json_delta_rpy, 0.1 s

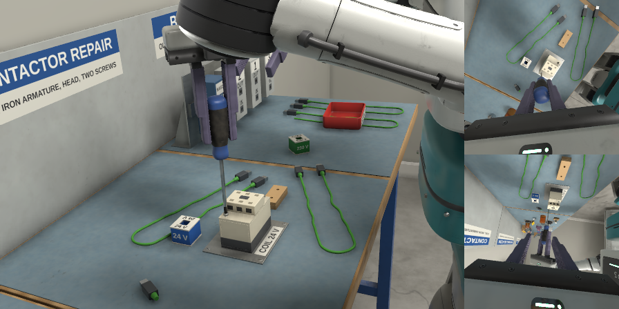R 430 -145 260, 17 89 -42, -98 19 0, 55. L 442 64 211, 0 0 -100, -87 -49 0, 29. Base. Camera 218 734 478, 27 -88 -40, -96 -26 -7

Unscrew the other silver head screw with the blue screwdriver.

{"left": {"position": {"x": 0.0, "y": -0.5, "z": 0.0}, "rotation": {"roll": -0.1, "pitch": 0.0, "yaw": 12.4}, "grip": 0.00}}
